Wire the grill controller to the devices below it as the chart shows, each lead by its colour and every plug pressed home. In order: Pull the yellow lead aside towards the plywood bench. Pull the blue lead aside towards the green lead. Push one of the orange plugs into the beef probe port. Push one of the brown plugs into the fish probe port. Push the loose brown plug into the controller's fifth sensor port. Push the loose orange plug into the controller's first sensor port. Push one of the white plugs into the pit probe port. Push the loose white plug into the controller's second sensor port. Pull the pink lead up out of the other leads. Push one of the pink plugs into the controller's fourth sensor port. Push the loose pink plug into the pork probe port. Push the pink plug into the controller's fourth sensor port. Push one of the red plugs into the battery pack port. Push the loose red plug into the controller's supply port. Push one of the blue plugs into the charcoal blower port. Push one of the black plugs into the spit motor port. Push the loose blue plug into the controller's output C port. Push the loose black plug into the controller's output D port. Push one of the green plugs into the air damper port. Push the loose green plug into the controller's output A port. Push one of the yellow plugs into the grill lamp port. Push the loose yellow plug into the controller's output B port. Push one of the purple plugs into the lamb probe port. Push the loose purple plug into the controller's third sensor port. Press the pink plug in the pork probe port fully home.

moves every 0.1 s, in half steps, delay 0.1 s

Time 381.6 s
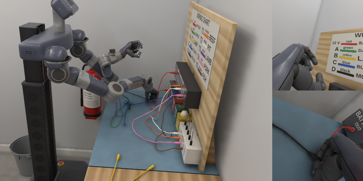C524 R535698643500600500554500584000t518535605i519556606m507544571r490540563l479539557e477643557 L515601618599515498487573433011t518472606i518435608m506457574r490460566l479461560e465666659

Rt502515492m500500497r500500497l501501498
Ri503485492m500500497r500500497l500500498
R498498498
R492488497t502516491i503485491m500500497r500501497l500500498
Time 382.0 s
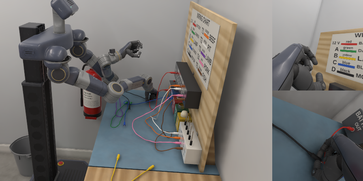C524 R535698643500600500554500584000t517536605i519556607m507544567r491540560l479540554e477643557 L515601618599515498488573433011t518472606i518435608m506457574r490460566l479461560e465666659

R486478497
R481466490500498500500
R478454482i503484490m500501498r499501499l500501499e511488469
R477446468498496500500
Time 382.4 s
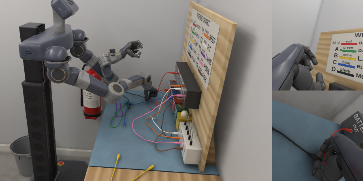C524 R533693643500600500554500584000t517536605i519556607m507544564r491541557l479540552e478643554 L515601618599515498487573433011t518472606i518435608m506457574r490460566l479461560e465666659

R478442454498494502500
R481440440498492502500r500501499l500501499
R487438428498492502500 L496502502
R493438421498492502500e502486436 L490510519500500504500
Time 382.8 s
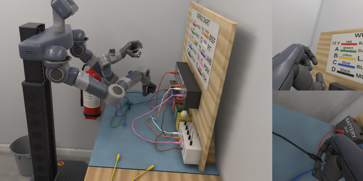C524 R529681633500600499551501586000t516536605i519556607m507545563r490542556l478541551e479641543 L515601618599515498488573433011t518472606i518435608m506457574r490460566l479461560e465665659

R499440420498492502500e502482440 L487522537499502508500
R505442426498492502500e500480452 L484550539499502510500
R512444437498492502500e501478464 L485580529501502510500e406554537
R517448451500494502500e506474478 L491600513501502510500e389556528
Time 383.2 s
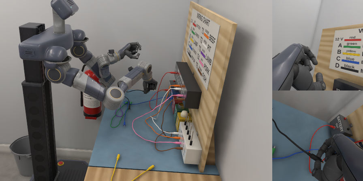C524 R529669616500600498546502589000t516536605i519556607m507545563r490542556l478542551e479638530 L513607624598520497483572433011t518472606i518435608m506457574r490460566l479461560e457671664

R517452465500494502500 L496610498501500512500e388548514
R516460479 L500612480499500512500e407532501
R515470491 L501608466499502510500e436520496
R506482499498500502500 L506592456501502510500e471512487
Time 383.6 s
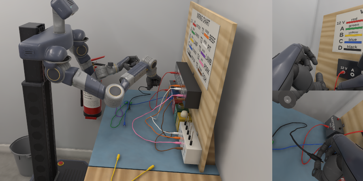C524 R533658608499600497542503591000t516536605i519556607m507545563r490542556l478542551e481632527 L512634623596528496476570433011t518472606i518435608m506457574r490460566l479461560e431682668

L509570451501502512500e498508476
R498498500 L509544451499502510500e519502472
L508522459499502508500
L504506476
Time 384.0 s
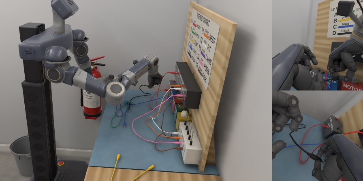C524 R533656608498600496542504591000t516536605i519556607m507545563r490542556l478542551e481631527 L514647614594534494471569433011t518472606i518435608m506457574r490460566l479461560e431683664

L499500492
hold
L498498502
hold
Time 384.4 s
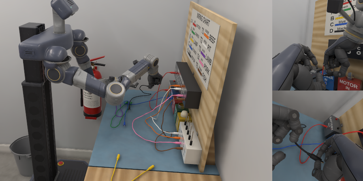C524 R533657608498600496542504591000t516536605i519556607m507545563r490542556l478542551e481631527 L515648611593536494469568433011t518472606i518435608m506457574r490460566l479461560e434683662

hold
L508506501498500498500
L518512504494502497500
L530516505492502495500
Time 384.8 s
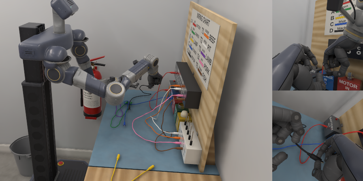C524 R533657608498600496542504591000t516536605i519556607m507545563r490542556l478542551e481631527 L517649611593536493469568433011t518472606i518435608m506457574r490460566l479461560e434683662

L536520501491504493500
L538520502493504493500
L534518501494502495500e519492508
R498498500 L526514502
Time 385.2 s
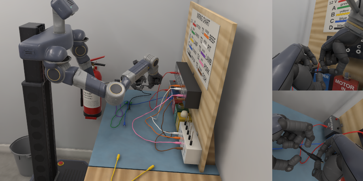C524 R533657608498600496542504591000t516536605i519556607m507545563r490542556l478542551e481631527 L525653611594531489471565430011t518472606i518435608m506457574r490460566l479461560e435682663

L518510504
L508506501
hold
Lm500499501
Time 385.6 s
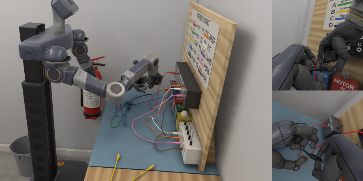C524 R534657608498600496542504591000t516536605i519556607m507545563r490542556l478542551e481631527 L528655612595531489471564429011t518472606i518435608m506457574r490460566l479461560e437681664

Lt500496500i500504500
Lt500495500i500505500
Li500505500
Li501505500
Lt500499500i501505500
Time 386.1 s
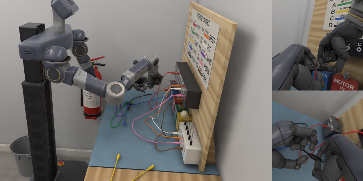C524 R534656608498600496542504591000t516536605i519556607m507545563r490542556l478542551e481631527 L528655612595531489471564429005t518468606i518439608m506456574r490460566l479461560e437681664

Lt500498500i501505500
Lt500497500i500505500
Lt500497500i500505500
Lt500497500i501505499
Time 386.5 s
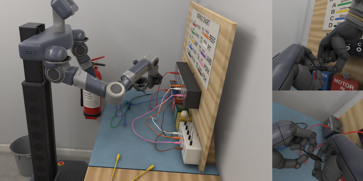C524 R534656608498600496542504591000t516536605i519556608m507545563r490542556l478542551e481631527 L528655612595531489471564429000t518465606i519445608m506456574r490460566l479461560e437681664

Lt500501500i500501499
Lt500493496i501508495m500500499r500500498l500500499
Lt502486492i503514491m500500497r500500497l500500497
Rt502512494i502488493r500501500 Lt502482489i504517488m500500497r500500497l501500497
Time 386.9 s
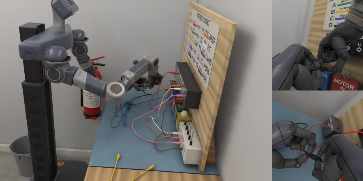C524 R534657608498600496542504591000t516536605i519556608m507545563r490542556l478542551e481631527 L528655612595531489471564429000t518464606i519447608m506456574r490460566l479461559e437681664

Rt501504498i501496498 Lm500500497r500500497
Rt500499500i499500500r500499500 Lt502482489i504517487m500500497r500500497l501499498
Rt500498500i498502500r500499500 Lm500500497r500500497l501499498
Rt500497501i499503500 Lt502485492i503514491m500500497r500500497l500500498
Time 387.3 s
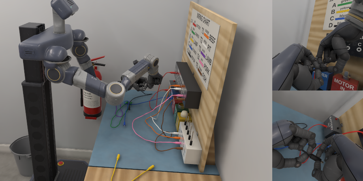C524 R534657608498600496542504591001t516535606i519557608m507545563r490542556l478542551e481631527 L528655612595531489471564429000t517464606i519447608m506456570r490460562l479461556e437681664

Rt500496500i499504499 Lt501490495i502510494m500500497r500499497l500500498
Rt501494500i499506500m500499505r500500503l500499503 Lt501491495m500500497l500500498
Ri499505500m500498507r500499503 Lm500500497r500499498l500499498
Rt501499500m500498507r500499507l501498506 Lm500500497r500499498l500499498
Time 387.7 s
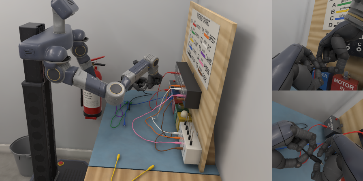C524 R533656608498600497542504591008t516530606i518562608m507544564r490542557l478541551e481631527 L528655612595531489471564429000t517463606i519447609m506456566r490459558l479460553e437681664

Rm500500506l500499503
R498496498
R498482498m500501503r500500502l500500502 Lt502490495i502511493m500499499r499499499l500499499
R498462496r500500502 L498500500
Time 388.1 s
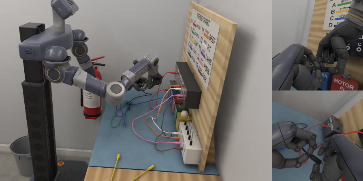C524 R534656608498600496542504591010t517529606i517565608m507543573r490541563l478540556e481631527 L528655612595531489471564429000t517463606i519447609m506456563r490459557l478459551e437681664

R497446486 L500510496496496502500t501489494m500499500r500498499
R498438474r500500501l500500502 L505522492494494501500i502512493
R498444458r500500501 L511534489490490503500
R497458447l501500501 L515546485486486505500t502488494
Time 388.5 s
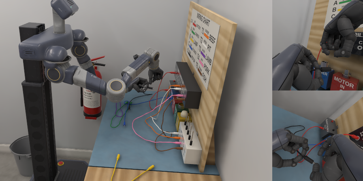C524 R534646605498600497542504591010t517529606i517565608m507544574r490541565l478540558e482626527 L529658611595531490472562427000t517463606i519448609m506455562r490457556l478458551e439681663

R497472447 L522558482481484506500i502512491e547486466
R496484457 L528562482477480506500t502487493
R498492476 L534556485475478506500t502486492i502513490
L535550487475478508500t502485491i503514489
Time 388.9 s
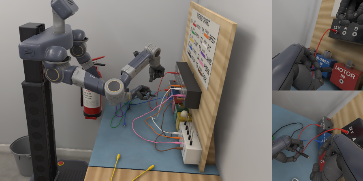C524 R533639594498600497542504591010t517529606i517565608m507544574r490541566l479540559e481624520 L534670608594534498480550416000t517464607i519448609m506455563r490457555l478458551e448678655

L537542489475478508500t503483490i504516488
L539534492475478508500t503481488i504517486
L541526494475478508500t503480487i504518485
L543520494477480508500
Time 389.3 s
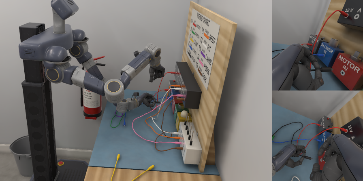C524 R533639593498600497542504591010t517529606i517565608m507544574r490541566l479540559e481624520 L543680605592539507493533406000t517464607i519448609m506455563r490457555l478458551e456673643

L541514496481484506500
L538508498486488505500e532464463
L534504499492494503500e526468474
L530500501
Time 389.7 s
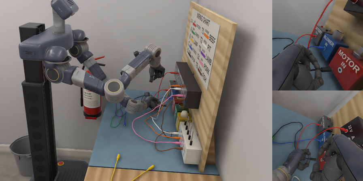C524 R533639593498600497542504591010t517529606i517565608m507544574r490541566l479540559e481624520 L553684604589544513505519402000t517464607i519448609m506455563r490457556l478458551e463666633

L516500501
hold
hold
L498498502
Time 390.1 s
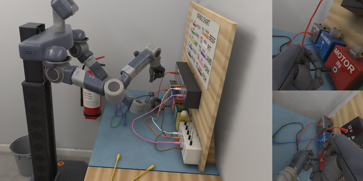C524 R533639593498600497542504591010t517529606i517565608m507544574r490541566l479540559e481624520 L557685604589545513505518402000t517464607i519448609m506455563r490457556l478458551e465663630

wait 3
R498500504 L500498504
hold
L498498502
hold
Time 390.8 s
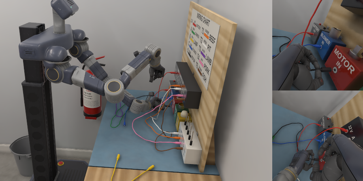C524 R533639593498600497542504591010t517529606i517565608m507544574r490541566l479540559e481624520 L557685604588545513505518402000t517464607i519448609m506455563r490457556l478458551e465663631

R496498500
L500498500
L502500500
L504500500
L508500501
L508498501
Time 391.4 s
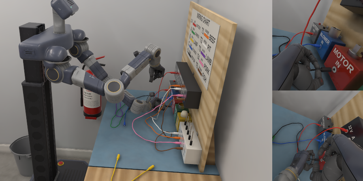C524 R533639593498600497542504591010t517529606i517565608m507544574r490541566l479540559e481624520 L558685604588545513505518402000t517464607i519448609m506455563r490457556l478458551e466663630

hold
L500498502
L502496502
L502494502
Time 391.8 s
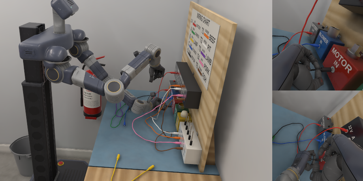C524 R533639593498600497542504591010t517529606i517565608m507544574r490541566l479540559e481624520 L560685604588545513505518402000t517464607i519448609m506455563r490457556l478458551e466662629

L502494500
L504496500
hold
hold
